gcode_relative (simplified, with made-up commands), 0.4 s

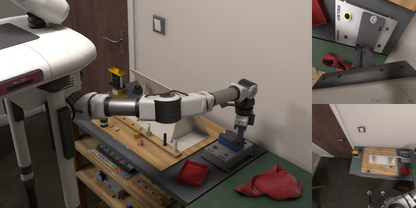R 774 -390 109, 1 0 -100, 91 42 1, 11. Base. Camera -409 -1055 1018, 63 60 -50, 69 -72 0

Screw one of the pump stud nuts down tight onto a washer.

G91 G1 X0.0 Y0.0 Z0.0 A0.0 B0.0 C-23.1 S0.3
